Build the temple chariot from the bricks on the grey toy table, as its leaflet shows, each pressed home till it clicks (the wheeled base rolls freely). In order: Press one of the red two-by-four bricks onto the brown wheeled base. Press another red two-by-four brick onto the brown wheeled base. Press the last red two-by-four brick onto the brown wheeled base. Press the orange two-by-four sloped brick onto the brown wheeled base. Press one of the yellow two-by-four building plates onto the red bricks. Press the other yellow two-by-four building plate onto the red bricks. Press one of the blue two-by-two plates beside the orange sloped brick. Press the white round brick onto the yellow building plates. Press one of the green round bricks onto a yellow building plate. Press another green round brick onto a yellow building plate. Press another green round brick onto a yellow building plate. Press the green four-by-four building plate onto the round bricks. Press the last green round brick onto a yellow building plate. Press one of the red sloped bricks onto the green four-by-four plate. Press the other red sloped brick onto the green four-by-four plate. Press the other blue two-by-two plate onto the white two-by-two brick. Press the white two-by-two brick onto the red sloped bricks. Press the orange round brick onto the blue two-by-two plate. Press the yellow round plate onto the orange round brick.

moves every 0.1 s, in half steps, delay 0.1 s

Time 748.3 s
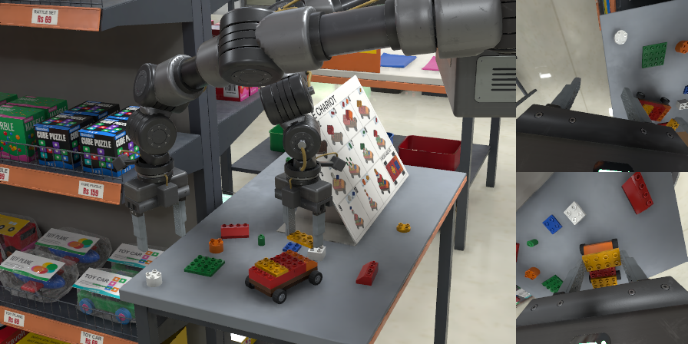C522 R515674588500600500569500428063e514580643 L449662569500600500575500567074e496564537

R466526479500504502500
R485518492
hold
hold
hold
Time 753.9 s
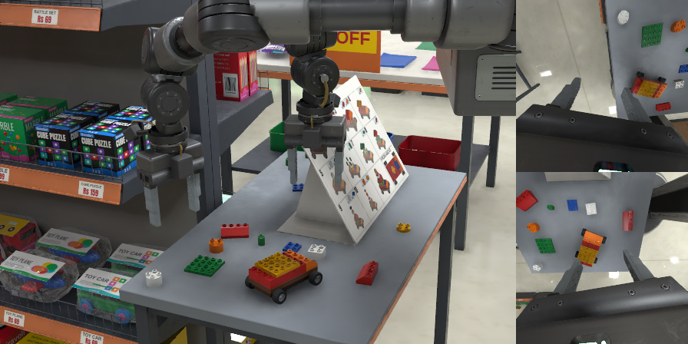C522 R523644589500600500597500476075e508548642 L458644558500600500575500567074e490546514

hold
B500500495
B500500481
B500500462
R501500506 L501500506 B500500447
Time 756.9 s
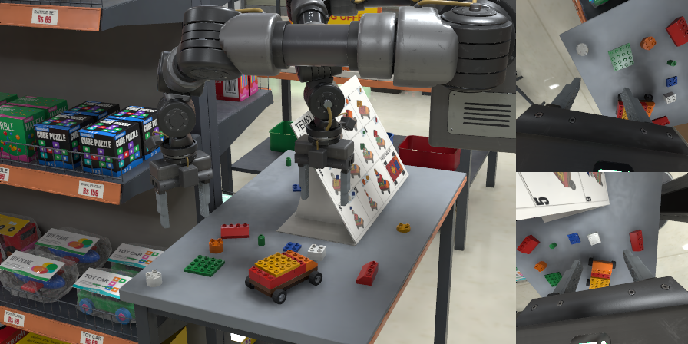C522 R529662607500600500590500456075e525566662 L458662590500600500587500549074e481563541

R500544500e500544500 L500546500e500546500
R500546500e500546500 L501548502e500548500
R500544500e500546500 L501544502e500544500
R500546500e500548500 L500546500e500546500
R500546500e500546500 L500544500e500546500
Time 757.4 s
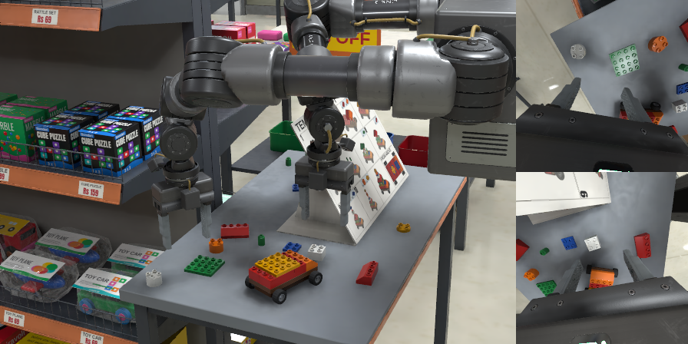C522 R528674607500600500590500456075e525577662 L458674590500600500587500549074e481575541

R502542499e500542500 L500540500e499544498
R502528499e500530500 L500528500e499534496
R500514500 L500514500e497514499
Le498502501
R500500500
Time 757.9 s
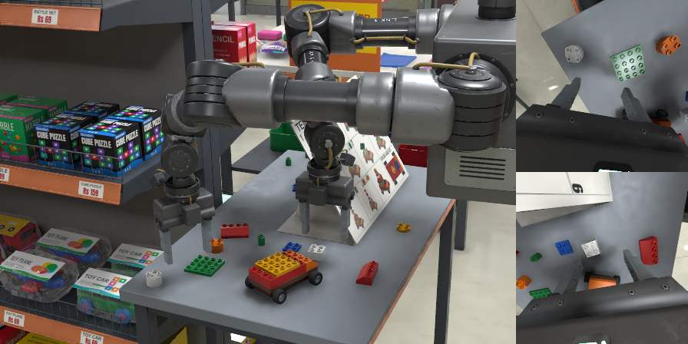C522 R528681607500600500590500456075e525586662 L458681590500600500587500549074e481583540

hold
hold
R494486485500494500471 L497486499500524500500
R487470471500484500500 L497470499500550500477
R486466469500464500500 L489460500500564500500
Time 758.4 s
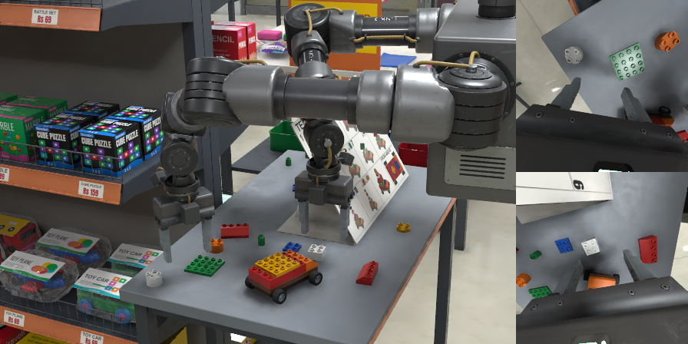C522 R528679606500600500591500458075e525585661 L458679590500600500592500540074e481582541

R489474476500446500500 L482466498500566500500
R488480481500434500500 L466476500500566500500
R485482484500432500500 L452490504500566500500
R482480486500434500500 L437500503500562500500e509518535
R479478489500436500500 L434510502500554500500e508546538
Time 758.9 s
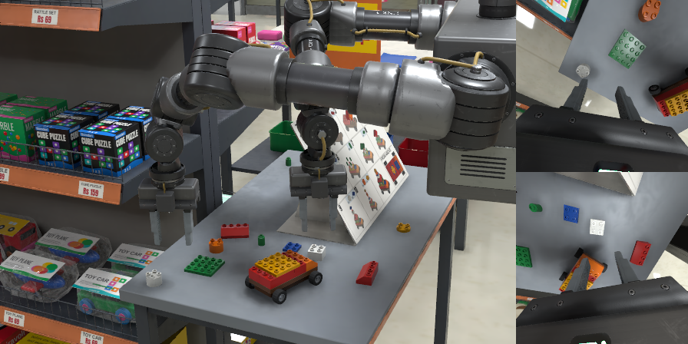C522 R524673600500600500600500507046e524579655 L450673591500600500599500484051e482575544

R474480495500434500500e502468493 L446534499500534500500e509564539
R471484503500434500500e503470497 L468558500500514500500e514570535
R468488510500434500500e503474503 L486560501
R470496518500434500500e504484509 L496548500
R475502525500434500500e504488516 L498526501
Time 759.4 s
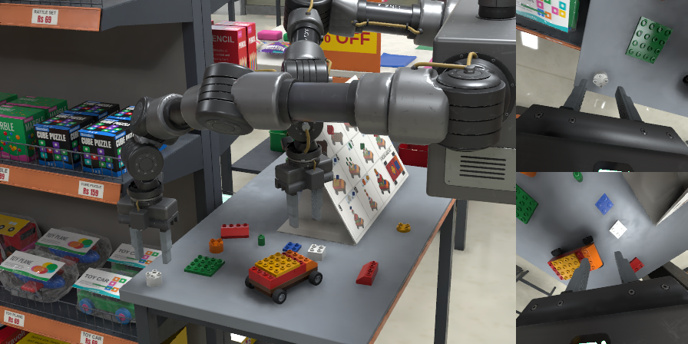C522 R517669600501600500580500560046e524572653 L440683591501600500593499464051e485589553

R479506529500434500500e505490518
R482510531500434500500e504492522
R484514532500432500500e504494522
R489516532498434501500e505496518
R492516535500434500500
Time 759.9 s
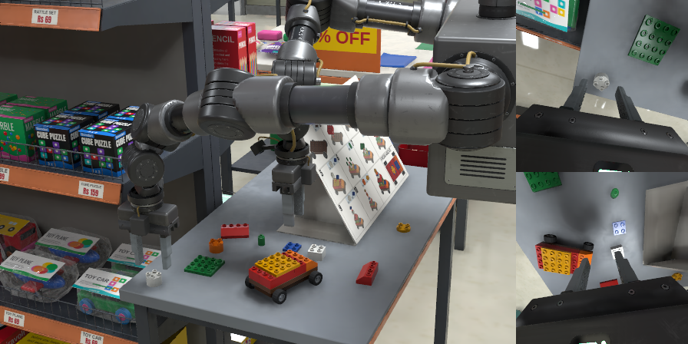C522 R512671608501600500534500594046e525570657 L440686591500600500593500464051e486592554

R494514534500434500500
R497516531500432500500
R500516528500434500500
R501516525500432500500
R500514523498434501500
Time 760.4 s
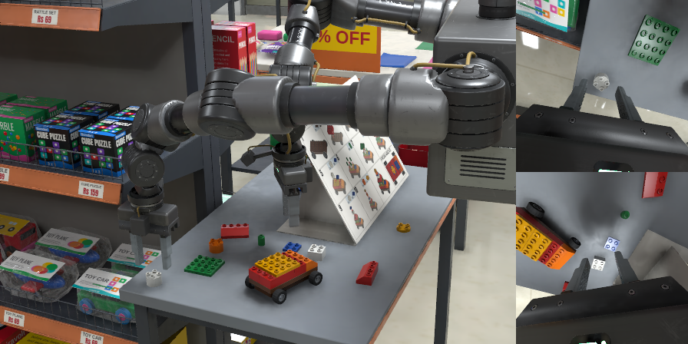C522 R511675615501600500483500598046e526569661 L440686591500600500593500464051e486592554

R501516519498434501500
R502516516500434500500e501492497
R501516514501434502500
R500518511500432500500
R502522510500436500500e499524513
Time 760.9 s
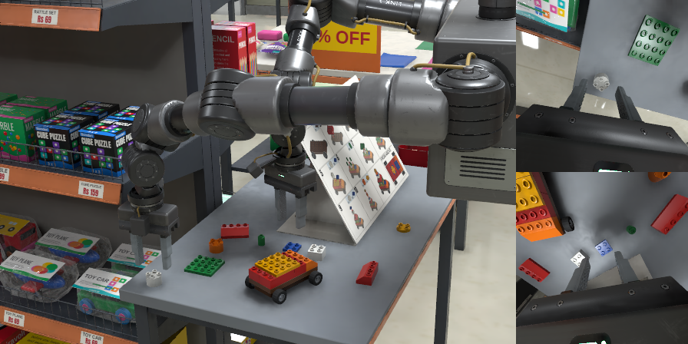C522 R512680620500600500428500569046e527568662 L440686591500600500593500464051e486592554

R502530510500452500500e498538516 L500500500
R501532508500472500500
R500522504500486500500
hold
hold
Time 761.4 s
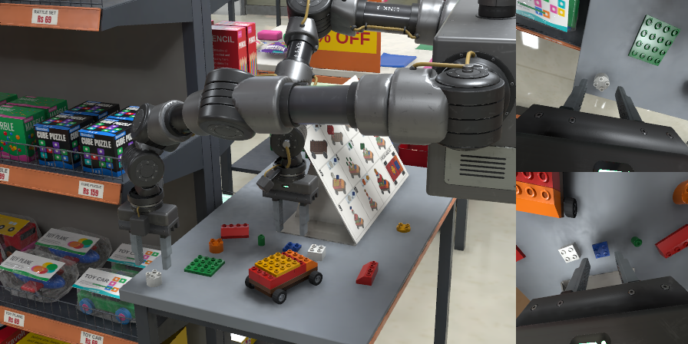C522 R512686622500600500410500544046e526574664 L440686591500600500593500464051e486592554

hold
R500500500
hold
hold
hold
R502518499e499526503 L499518498
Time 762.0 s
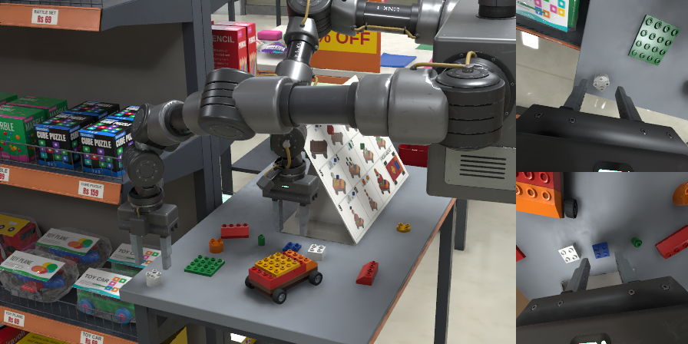C522 R512686621500600500410500544046e526574664 L440686591500600500593500464051e486592554

R501536497e498548511 L499536496
R502544499e498556507 L499544498
R498534501500500500460e499542509 L496534501501500502460
R502522499500500500460e500528504 L500524500500500500460
R502508499500500500460e500514504 L497508499501500502460
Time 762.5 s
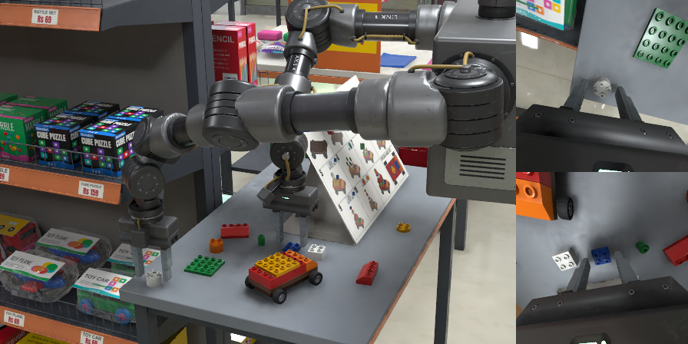C522 R512692621500600500410500544046e526583666 L440692590500600500593500464051e487598556

R502504499501500502460 L502504499
hold
hold
L500500500499500498460
L500500500499500498468
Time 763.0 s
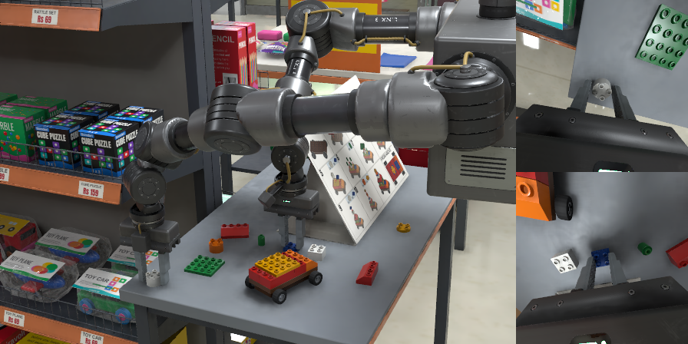C522 R512694621500600500410500544025e526585666 L440694590499600500593501464032e487599556

hold
hold
R500478500 L500472500
R499452498500502500500 L504446499
R500430483500508500500 L520424486
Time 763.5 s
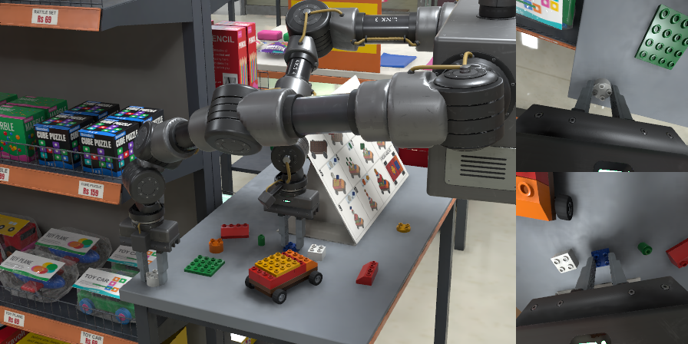C522 R512693621500600500410500544025e526584666 L440693590500600500593500464031e488598556

R503426463500516500500 L546424469
R504438432500522500500 L558432461
R501454409500526500500 L559450460500498500500
R501466399499528498500 L552468467
R503472402499528498500e488486414 L538478477
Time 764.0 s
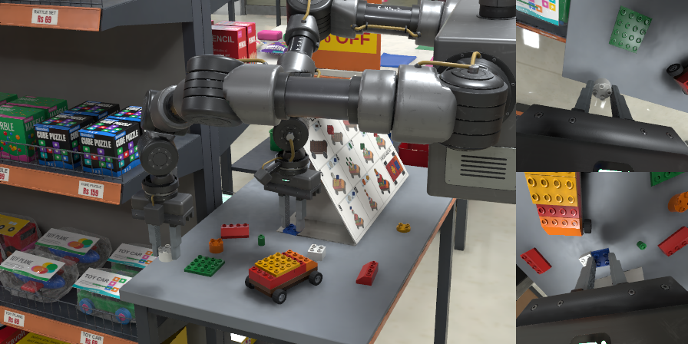C522 R512677609499600500417500556025e525575659 L450677584499600500593501464031e480580537

R504482415500526500500e491494422 L523488487
R503498430500524500500
R500514455500520500500
R500526477500516500500
R500520494
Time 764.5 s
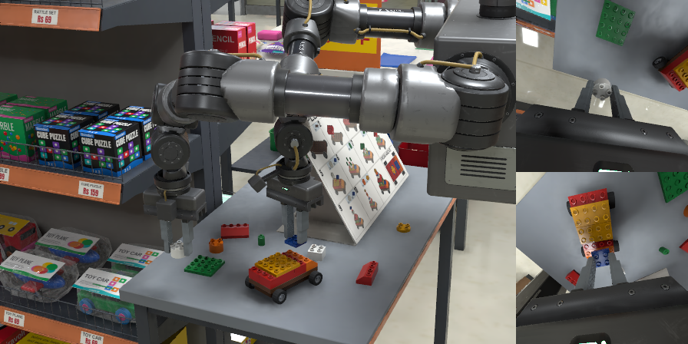C522 R513675590500600500431500573025e523575642 L455674581499600500594500465031e479577531

hold
hold
R500500500
hold
hold
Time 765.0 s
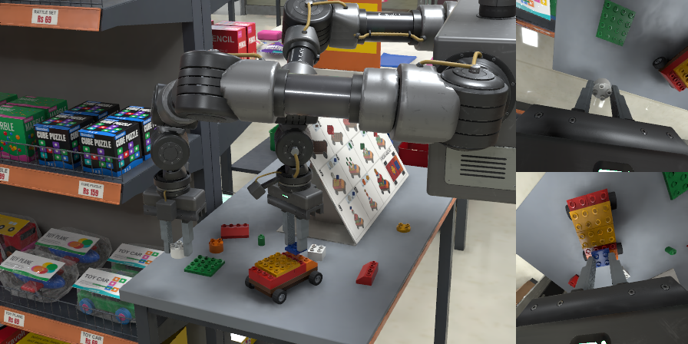C522 R513677589500600500434500575025e522577641 L455674581500600500594500465031e479577531

hold
hold
R502506499
R501510497500502500500
R499510498
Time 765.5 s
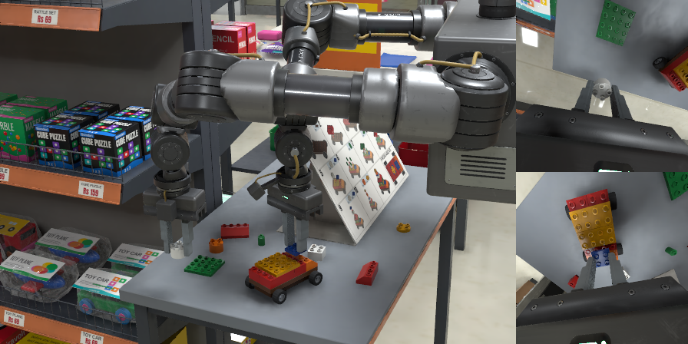C522 R513678589500600500434500575025e522578641 L455674581500600500594500465031e479577531

R497504499
R499504498
R499504496
R499504496
R497504499
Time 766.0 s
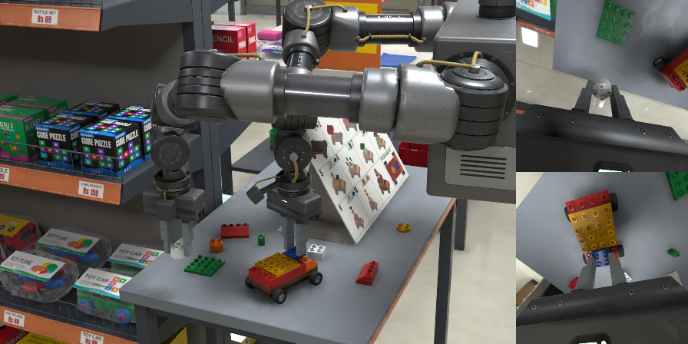C522 R512679588500600500435500576025e522579640 L455674581500600500594500465031e479577531

R498504501
R500506500
R500514500
R500520500
hold
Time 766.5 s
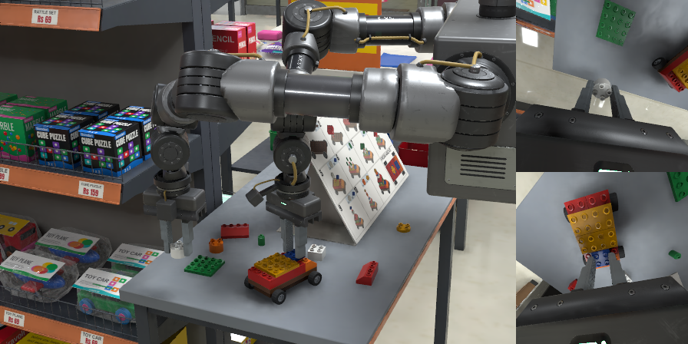C522 R512681588500600500435500576025e522580639 L455674581500600500594500465031e479577531

R503514501
hold
hold
hold
R500508500
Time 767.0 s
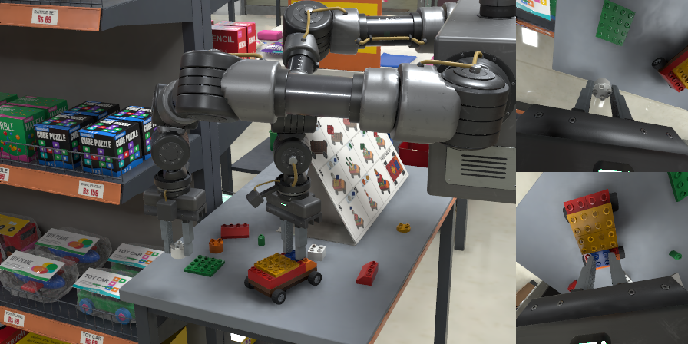C522 R512681588500600500435500576025e522581639 L455674581499600500594500465031e479577531

R500502500
hold
R503500501500500500512
R503500501
hold
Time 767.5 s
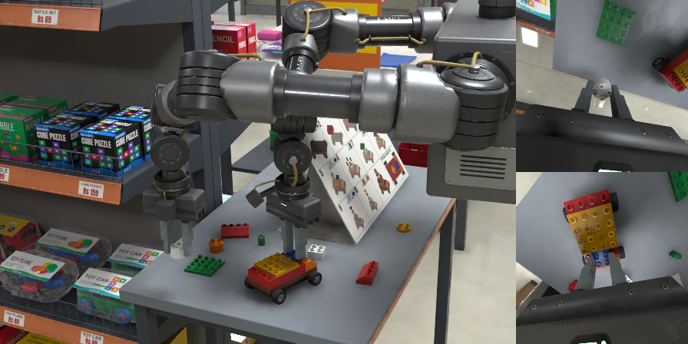C522 R512681588500600500435500576025e522581639 L455674581500600500594500465031e479577531

hold
hold
hold
R499472503
R495446510500502500500
R483446545500512500500
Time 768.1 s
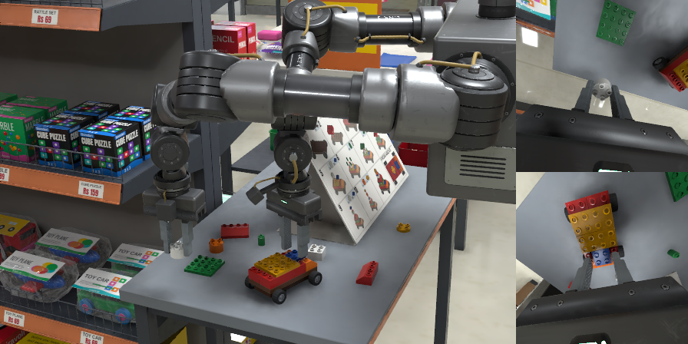C522 R512678588500600500435500576037e522580640 L455674581500600500594500465031e479577531

R470464584500524500500
R457482615500538500500
R453494628499546498500 L503500503
R456500631499550498500 L526498501
R462502628500550500500e527498592 L553494499
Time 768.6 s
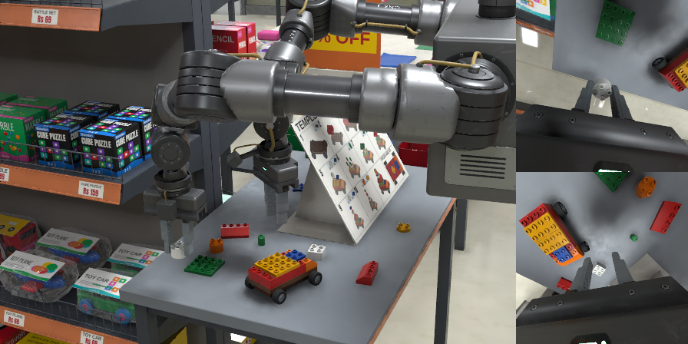C522 R503671612500600500458500591037e525573659 L456674581500600500594500465031e479577531

R471502631501550502500 L578492498
R479504635501550502500 L595492497
R492506640500552500500 L607492499
R505508640500552500500 L612492502
R517508637500550500500 L611492500
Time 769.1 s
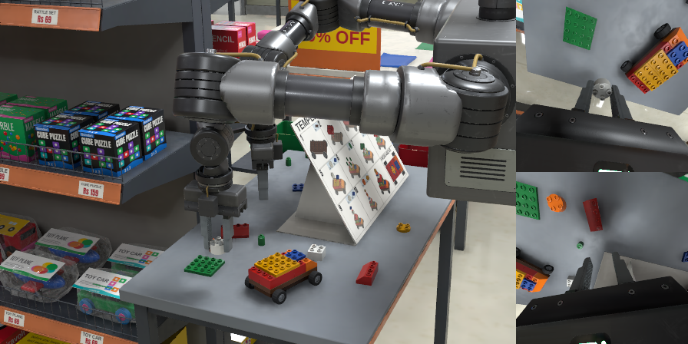C522 R497672646500600500501500600037e534574683 L477672580499600500594501465031e479576526

R526506634500550500500 L609494499
R535506630502550499500e564504582 L595502497
R542508630502552499500e568500577 L578514498
R547510628500550500500 L551526499
R550510624500550500500 L528532500
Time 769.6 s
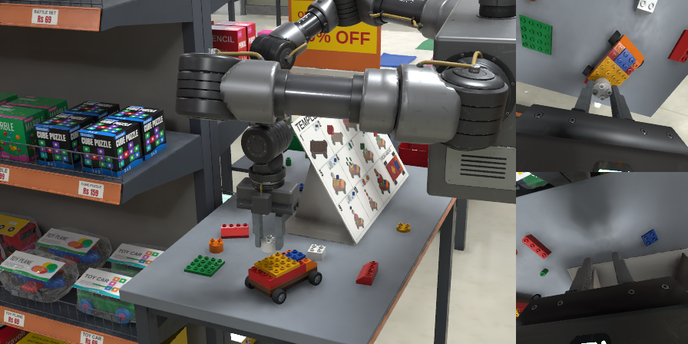C522 R505674679500600500545500589037e549576705 L501673580499600500594501465031e479577529

R555508625500550500500 L511520500
R560508622502552499500
R565508618502550499500
R570510619502552499500e585506548 L502500499
R573512616500550500500e585508542
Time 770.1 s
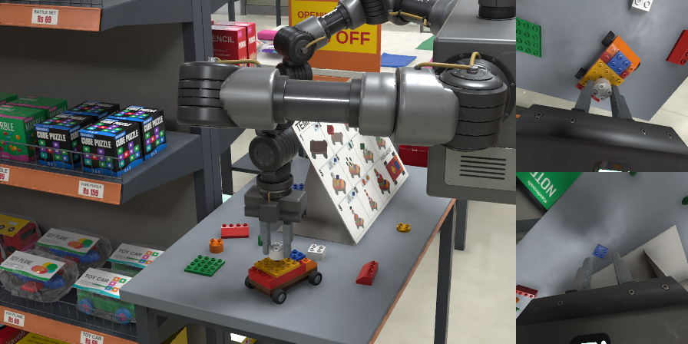C522 R520677710500600500579500562037e570579721 L503676580500600500594500465031e479581531

R576512612500550500500e585508538
R579514611500550500500e581510531
R575514606502548499500
R565520591502542499500
R554524573502534499500
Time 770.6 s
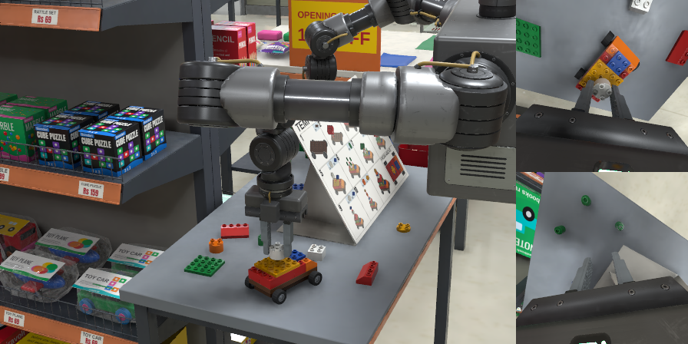C522 R539680738500600500597500523037e590581730 L503676580500600500594500465031e479581531

R537526550500522500500
R523526532500512500500
R510518515
hold
hold
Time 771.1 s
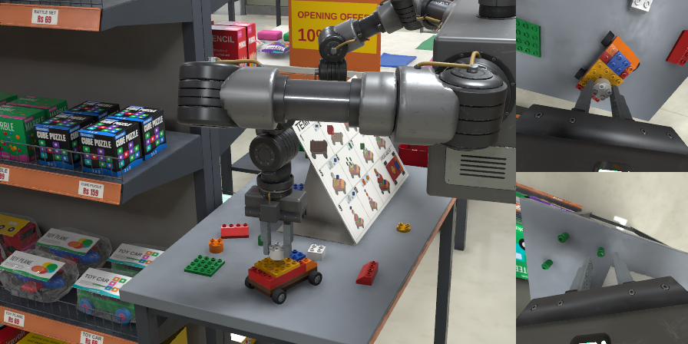C522 R546686748500600499600500509037e596586732 L503676580500600500594500465031e479581531

hold
hold
L498506501500498500500
L496510501
L496512501500498500500
L498510501
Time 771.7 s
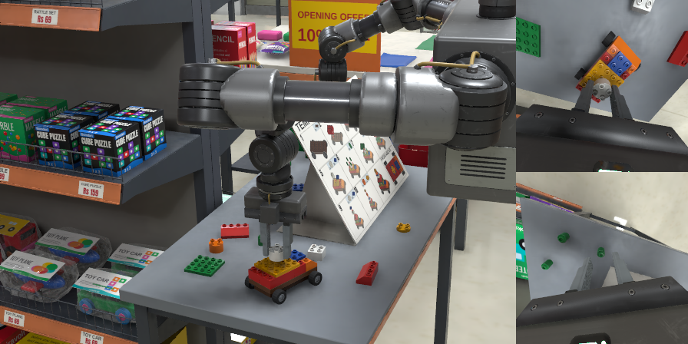C522 R546686748500600500600500509037e596586732 L503677580500600500594500466031e479582532

L500508500
L500508500
L500514500
L502518499
L499516498
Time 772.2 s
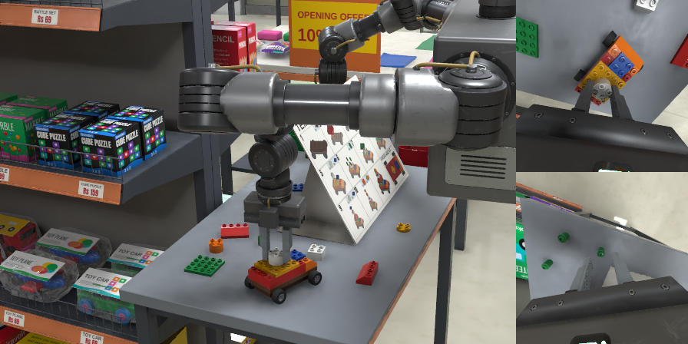C522 R546686748500600500600500509037e596586732 L503679581500600500594500466031e479583532

L499512498
hold
hold
R496518501 L499506498
R494536502 L499502498
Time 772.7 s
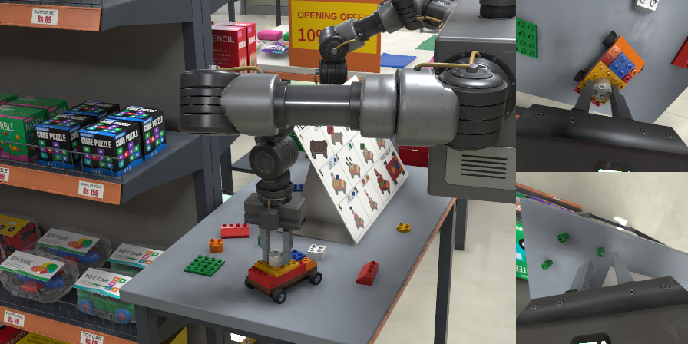C522 R546686748500600500600500509037e596586732 L503680581499600500594501466031e479584532

R494542502
R498532501500500500463 L502500499499500498512
R500520500 L502500499
R501512497
hold
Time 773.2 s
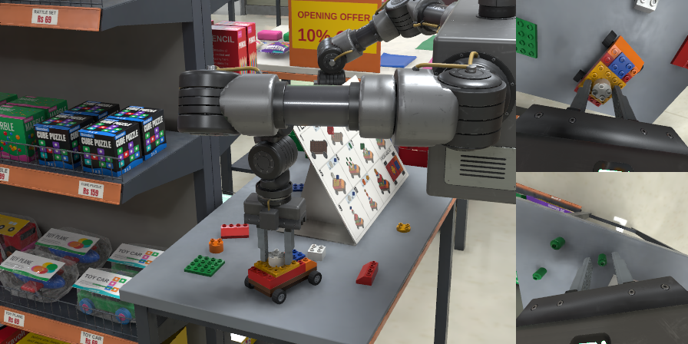C522 R545694748500600499600500509036e593590731 L503680581500600500594500466042e479584532

hold
hold
hold
hold
R500472500 L500470500
R496448495 L491444499e501450491
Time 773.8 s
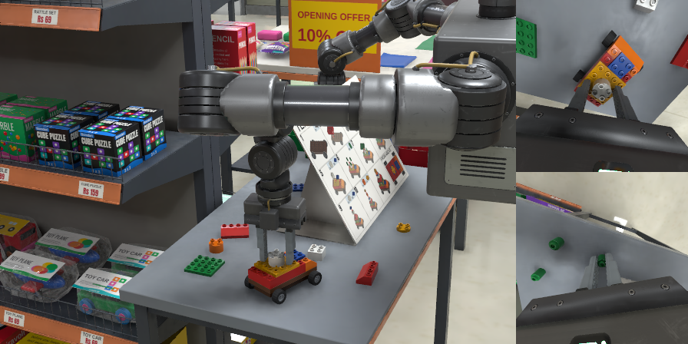C522 R545694748500600499600500509014e593590731 L503680580500600500594500466043e479584532

R480444465 L460438501e501444480
R463462433 L425458499e499460470
R446478410502500499500 L395484500
R438486402e450488487 L380504499
R439492399e442490484 L378516500
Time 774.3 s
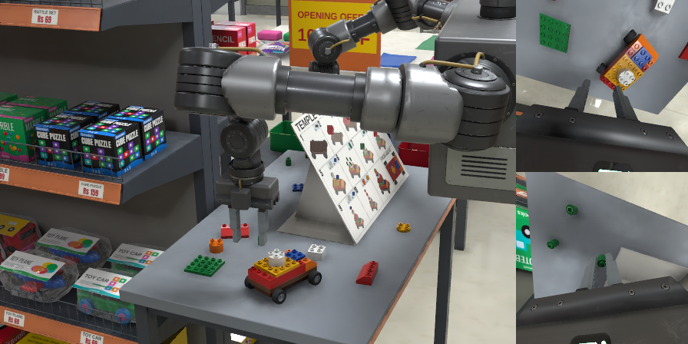C522 R537684734500600500600500509014e592585730 L487670581500600500594499466043e479574527

R442492400 L382514501
R444492399 L395512500
R445492397 L408510501
R445492397 L427510500501500502500
R447492396e428498464 L447508501
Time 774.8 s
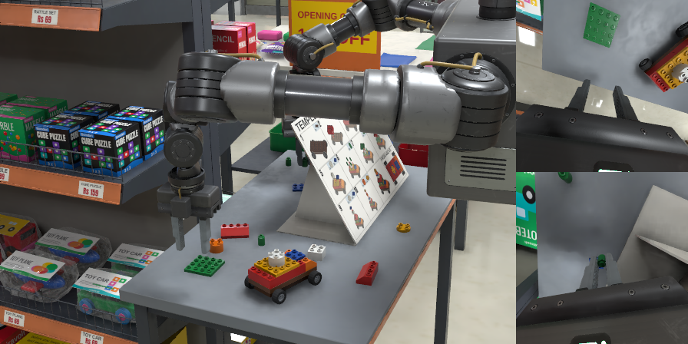C522 R523682709500600501600500509014e576584725 L460673581501600500594499466043e479577528

R447492396e425496456 L472504500
R450492393498502501500e428500453
R453492394498504501500e430500448 L500500500
R453490394500504500500
R453490396500504500500
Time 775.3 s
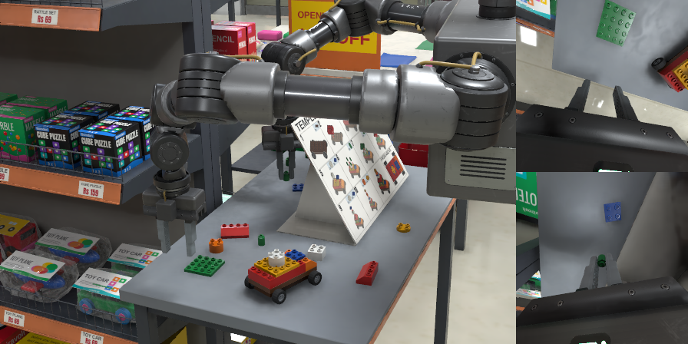C522 R511680685500600500600500507014e558584713 L455674581500600500594500466043e479578531

R455490395500504500500
R457490394500504500500
R460490391498504501500e437488421 Le501500502
R464488390500504500500e438478417
R468486390500504500500e445482412
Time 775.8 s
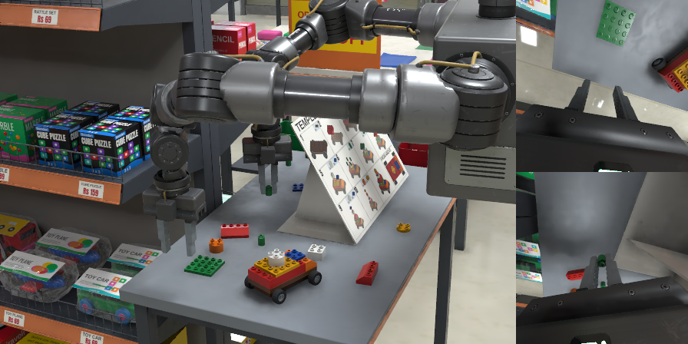C522 R499678656500600500600500503014e541584696 L455674581500600500594500466043e479578531

R474486388500504500500e452496414
R482488387500506500500e457496418
R489484384e461478410
R499484387499504503500e468476412
R509482385498504501500
